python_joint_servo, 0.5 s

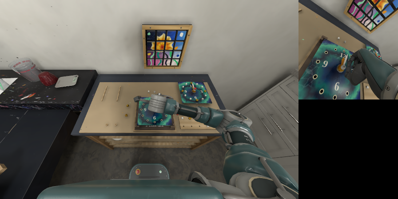R joints 50 35 -74 121 20 -98 87, 471 -46 899, 0 1 -100, 97 -24 -1, 0, tips 17 40 105, 20 51 107, 6 44 67, -10 42 60, -22 40 55. Torso joints 743. Base. Head 0 54. Camera 126 -3 1455, 59 0 -81, 0 -100 0
arm.servo_j([0.867, 0.609, -1.294, 2.104, 0.353, -1.704, 1.522])
arm.gripper.move(0.000)
arm.move_thumb(0.017, 0.040, 0.105)
arm.move_index(0.020, 0.051, 0.107)
arm.move_middle(0.006, 0.044, 0.067)
arm.move_ring(-0.010, 0.042, 0.060)
arm.move_little(-0.022, 0.040, 0.055)
torso.move(0.743)
base.move(0.000, 0.000, 0.000)
head.move(-0.001, 0.941)

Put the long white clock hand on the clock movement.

arm.servo_j([0.841, 0.513, -1.268, 2.048, 0.308, -1.883, 1.673])
arm.move_thumb(0.017, 0.034, 0.106)
arm.move_index(0.019, 0.059, 0.108)
arm.move_middle(0.006, 0.044, 0.073)
arm.move_ring(-0.010, 0.040, 0.064)
arm.move_little(-0.021, 0.040, 0.056)
